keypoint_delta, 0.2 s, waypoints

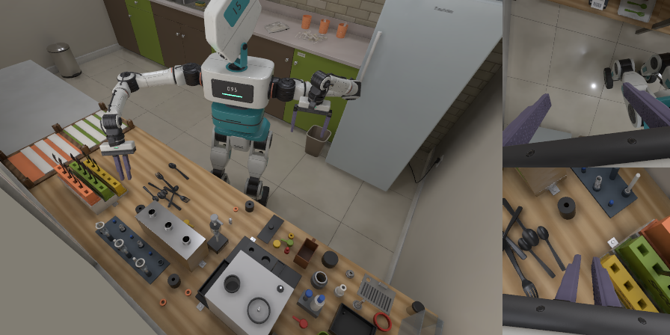R -541 907 730, 5 92 -39, -99 -1 -15, 20. L 291 752 905, 0 100 0, -97 0 24, 128. Base. Camera 1016, 3 75 66, 100 -4 0

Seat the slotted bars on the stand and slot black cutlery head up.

R529503463496516567500516552 L500500500500500500500500500 B500500500
